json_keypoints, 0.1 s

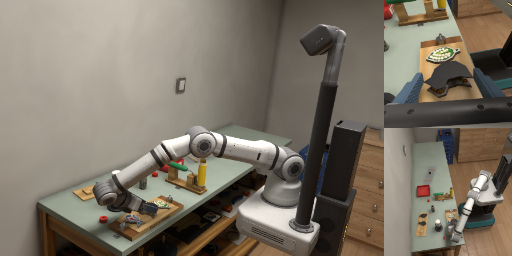R 461 387 864, -12 -84 -52, -99 13 1, 87. Base. Camera -323 1311 1564, 52 -80 -29, -82 -56 8
{"arm": {"points": [474.8, 488.5, 927.1, 513.8, 380.3, 863.9, 408.1, 394.2, 864.6]}, "base": [0.0, 0.0, 0.000]}

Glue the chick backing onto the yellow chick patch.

{"arm": {"points": [474.4, 489.6, 924.4, 513.2, 381.6, 861.4, 409.3, 394.9, 861.6]}, "base": [0.2, 0.0, 0.000]}
